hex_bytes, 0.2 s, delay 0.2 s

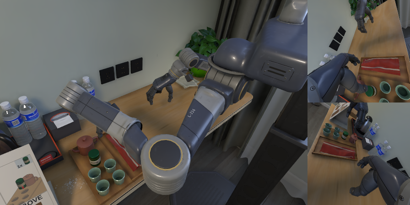R 56 539 721, -1 100 0, -98 -1 -20, 75, tips 15 2 124, 24 92 125, 6 92 125, -10 41 66, -21 39 59. L -158 510 511, 0 100 0, -24 0 -97, 75, tips 15 -2 124, 24 -92 125, 6 -92 125, -10 -40 66, -21 -39 59. Base. Camera 1472, 3 61 79, 100 -4 0

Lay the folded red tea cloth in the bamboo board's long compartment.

done
